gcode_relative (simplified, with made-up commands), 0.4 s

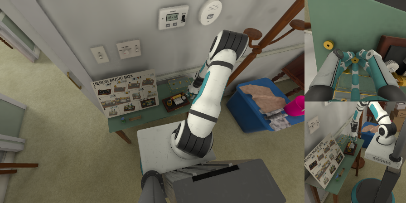R 467 -283 18, 0 0 -100, 59 81 0, 16, tips 0 -17 145, 15 -5 146, 9 13 145, -9 13 145, -16 -5 146. Camera 6 171 915, 46 -10 -88, -21 -98 0

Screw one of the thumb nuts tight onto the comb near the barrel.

G91 G1 X-7.1 Y16.9 Z50.0 A0.0 B0.0 C10.0 S1.0
